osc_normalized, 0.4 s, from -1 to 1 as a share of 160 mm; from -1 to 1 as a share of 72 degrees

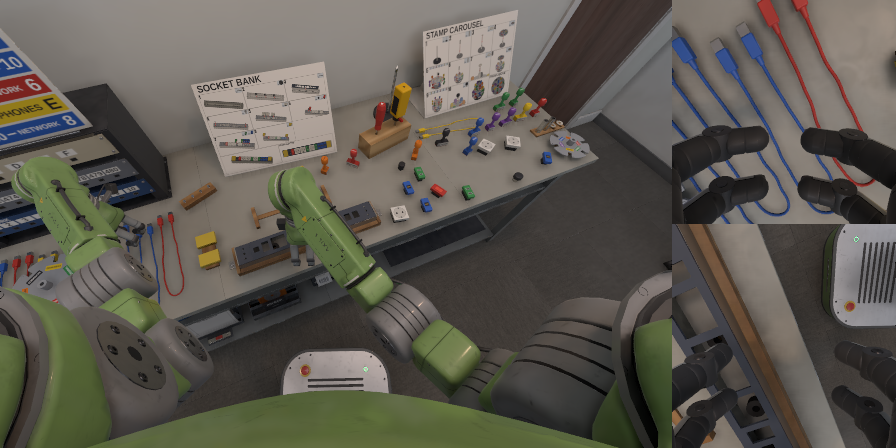R 420 75 115, 0 0 -100, -100 -1 0, 71, tips 18 -44 147, 18 44 146, -18 44 146, -18 -44 146. L 454 560 111, 0 0 -100, -15 -99 0, 19, tips 18 18 130, 18 -18 131, -18 -18 131, -18 18 131. Base. Camera 99 -2 802, 49 -1 -87, -2 -100 0

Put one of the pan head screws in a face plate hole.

[0.000, 0.002, 0.000, 0.000, 0.000, 0.000, -0.14, 0.000, 0.000, 0.000, 0.000, 0.000, 0.000, 0.000, 0.000, 0.000, 0.000, 0.000, 0.000, 0.001, 0.002, -0.003, 0.000, 0.000, 0.000, 0.69, 0.000, 0.000, 0.000, 0.000, 0.000, 0.000, 0.000, 0.000, 0.000, 0.000, 0.000, 0.000, -0.342, 0.692, -0.180]
